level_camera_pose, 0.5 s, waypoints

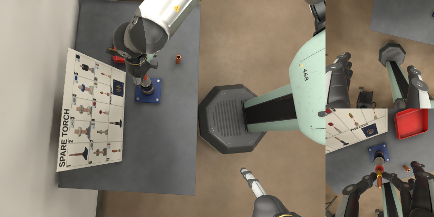R -71 624 210, 1 100 1, 25 -1 97, 10, tips 0 -15 145, 23 78 145, 0 12 147, -23 77 145. L 233 535 -179, 0 100 0, -9 0 100, 126, tips 0 76 145, 23 -74 147, 0 -74 147, -23 -74 147. Base. Camera 880, 0 99 14, 100 0 0
R482656303501600501525499597010t500500500i500500500m500500500r500500500 L558634205500600500491500600126t500500500i500500500m500500500r500500500 B500500500

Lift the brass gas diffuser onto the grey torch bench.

R482654303501600501524499597000t500510496m500486494
